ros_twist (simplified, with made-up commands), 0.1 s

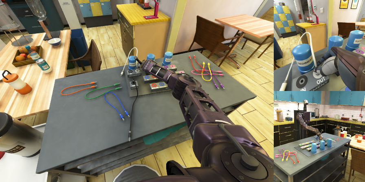R 738 -256 78, 55 42 -72, 60 -80 0, 0, tips 13 30 105, 14 47 106, 6 36 62, -8 34 55, -18 33 50. Base. Head -20 50. Camera 124 -29 578, 61 -22 -77, -34 -94 0

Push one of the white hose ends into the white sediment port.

twist: {linear: {x: 0.000, y: 0.000, z: 0.000}, angular: {x: 0.00, y: 0.00, z: 0.00}}
gripper: {position: 0.000}
thumb: {thumb_x: 0.001, thumb_y: 0.052, thumb_z: -0.041}
index: {index_x: 0.011, index_y: -0.056, index_z: -0.043}
middle: {middle_x: 0.000, middle_y: 0.000, middle_z: 0.000}
ring: {ring_x: 0.000, ring_y: 0.000, ring_z: 0.000}
little: {little_x: 0.010, little_y: 0.000, little_z: 0.000}
cmd_vel: {linear: {x: 0.000, y: 0.000}, angular: {z: 0.00}}
head: {pan: 0.00, tilt: 0.00}
